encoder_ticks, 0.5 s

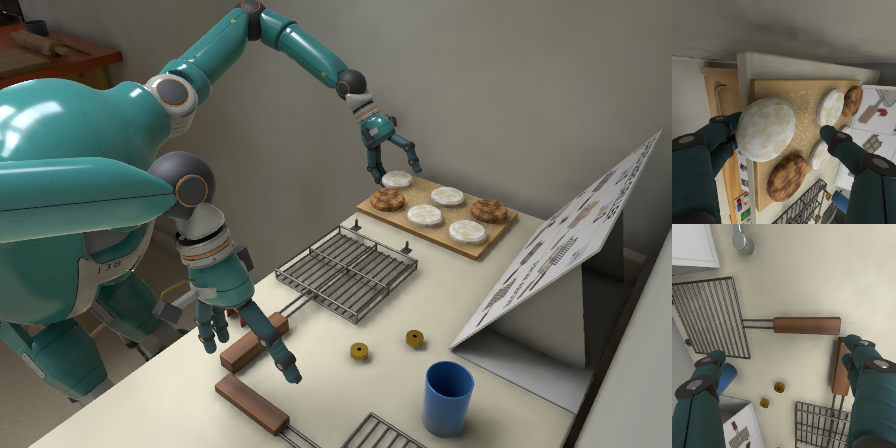R joints 148 74 -108 109 -79 71 76, 551 -193 114, 27 -2 -96, -93 24 -27, 126, tips 0 -75 146, 12 74 147, -12 74 147. L joints 82 119 -72 110 -70 27 -5, 534 475 38, 62 -16 -77, 74 -19 64, 79, tips 0 49 145, 12 -48 147, -12 -48 147. Torso joints 348. Base. Camera 832 -554 608, -34 76 -56, 91 41 0
3736,2884,815,3287,1145,2859,2913,126,0,-75,146,12,74,147,-12,74,147,2977,3404,1225,3301,1248,2350,1992,79,0,49,145,12,-48,147,-12,-48,147,348,0,0,2048

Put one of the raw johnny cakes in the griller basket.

3736,2884,815,3287,1145,2859,2913,126,0,-75,146,12,74,147,-12,74,147,3054,3416,1204,3301,1245,2403,1999,79,0,49,145,12,-48,147,-12,-48,147,348,0,0,2048
